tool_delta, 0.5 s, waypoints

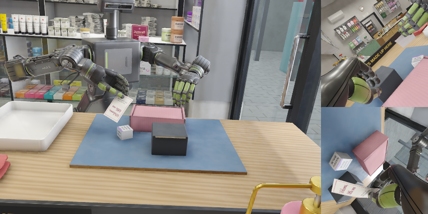R -121 325 953, 76 32 -57, 42 42 80, 0, tips 15 42 124, 21 51 125, 4 56 124, -12 49 121, -28 51 110. L 87 354 1005, -24 86 -44, 38 50 78, 6, tips 15 -36 124, 21 -57 125, 4 -58 125, -13 -58 121, -27 -60 109. Base. Camera 1357, 2 35 94, 100 -6 0

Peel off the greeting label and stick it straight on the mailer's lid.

R454578519469472486500t502508497i500494498m500498499r500501500l500501500 L500499500500500500499t500500500i500500500m500500500r500500500l500500500 B500500500
